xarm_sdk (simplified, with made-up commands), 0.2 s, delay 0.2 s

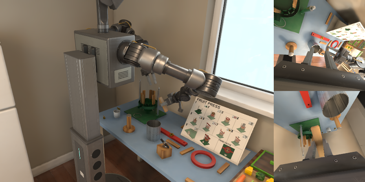R 388 -197 1004, 0 77 -63, -100 1 1, 23. L 426 -48 1108, 1 -47 -88, 19 -87 46, 36. Base. Camera -642 -1034 1667, 62 67 -40, 74 -68 1
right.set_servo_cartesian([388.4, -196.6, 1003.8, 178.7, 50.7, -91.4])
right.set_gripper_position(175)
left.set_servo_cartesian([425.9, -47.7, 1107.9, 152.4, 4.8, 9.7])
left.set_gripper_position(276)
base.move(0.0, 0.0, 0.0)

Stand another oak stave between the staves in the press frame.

right.set_servo_cartesian([409.8, -128.4, 1033.4, 179.4, 58.8, -90.4])
right.set_gripper_position(0)
left.set_servo_cartesian([409.6, -72.0, 1108.6, 149.3, 0.1, -0.1])
